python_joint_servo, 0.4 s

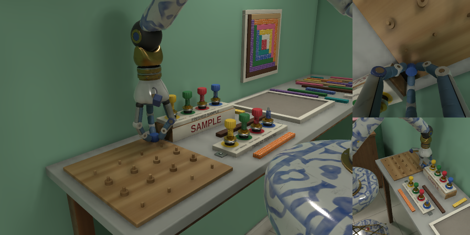R joints -11 45 6 90 -7 46 -21, 561 135 29, 0 -1 -100, 75 66 -1, 23, tips 0 -19 146, 17 10 146, -17 10 146. Torso joints 528. Base. Camera -80 468 314, 80 -51 -32, -54 -84 -4
arm.servo_j([-0.189, 0.786, 0.111, 1.563, -0.120, 0.802, -0.365])
arm.gripper.move(0.023)
arm.move_thumb(0.000, -0.019, 0.146)
arm.move_index(0.017, 0.010, 0.146)
arm.move_middle(-0.017, 0.010, 0.146)
torso.move(0.528)
base.move(0.000, 0.000, 0.000)

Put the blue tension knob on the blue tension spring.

arm.servo_j([-0.188, 0.776, 0.112, 1.563, -0.119, 0.812, -0.366])
arm.gripper.move(0.007)
arm.move_thumb(0.000, -0.010, 0.142)
arm.move_index(0.004, 0.002, 0.139)
arm.move_middle(-0.004, 0.002, 0.140)
